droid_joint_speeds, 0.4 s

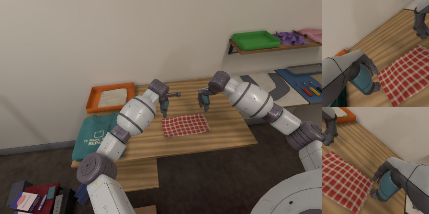R joints 105 33 -61 87 56 -89 40, 874 -136 908, -20 -2 -98, 98 7 -20, 30, tips 21 33 153, 30 83 154, 6 83 154. L joints 108 32 -64 85 59 -87 40, 878 115 907, -21 2 -98, -97 10 21, 30, tips 21 -33 153, 30 -83 155, 6 -83 155. Torso joints 334. Base. Camera 179 196 1660, 71 -6 -71, -15 -99 -6

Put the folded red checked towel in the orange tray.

[-0.06, 0.09, 0.01, 0.24, -0.06, 0.01, 0.12, 0.75, 0.000, 0.000, 0.000, 0.000, 0.000, 0.000, 0.000, 0.000, 0.000, -0.03, 0.11, -0.03, 0.24, -0.04, 0.03, 0.13, 0.75, 0.000, 0.000, 0.000, 0.000, 0.000, 0.000, 0.000, 0.000, 0.000, 0.002, 0.000, 0.000, 0.000]
